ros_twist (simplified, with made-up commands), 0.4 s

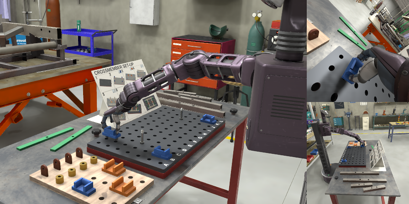R 650 -305 64, 1 -1 -100, 97 -26 1, 42, tips 13 11 104, 19 66 105, 6 66 105, -9 35 47, -18 35 43. Base. Camera 134 833 588, 27 -91 -31, -95 -30 3

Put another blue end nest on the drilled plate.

twist: {linear: {x: 0.002, y: 0.004, z: -0.024}, angular: {x: 0.02, y: 0.00, z: 0.00}}
gripper: {position: 0.028}
thumb: {thumb_x: 0.000, thumb_y: 0.000, thumb_z: 0.000}
index: {index_x: 0.000, index_y: 0.000, index_z: 0.000}
middle: {middle_x: 0.000, middle_y: 0.000, middle_z: 0.000}
ring: {ring_x: 0.000, ring_y: 0.000, ring_z: 0.000}
little: {little_x: 0.000, little_y: 0.000, little_z: 0.000}
cmd_vel: {linear: {x: 0.000, y: 0.000}, angular: {z: 0.000}}
